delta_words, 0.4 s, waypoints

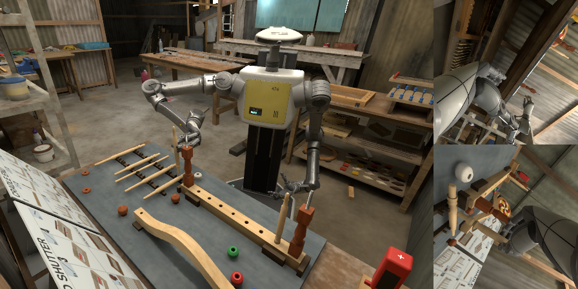R -145 461 796, -67 5 -74, 74 0 -67, 13, tips 16 35 134, 25 64 136, 7 64 135, -11 47 60. L 335 760 951, -63 -77 -10, 50 -50 70, 104, tips 9 10 133, 25 -112 135, 6 -113 135, -11 -113 131. Base. Camera 1395, 1 49 87, 100 -2 0

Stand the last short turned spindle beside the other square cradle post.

R right 61 up 2 near 24 tipnear 2 ccw 1 tipleft 2 close 13t501517495i498491497m499493497r500500500 L right 0 tipaway 0 B500500500
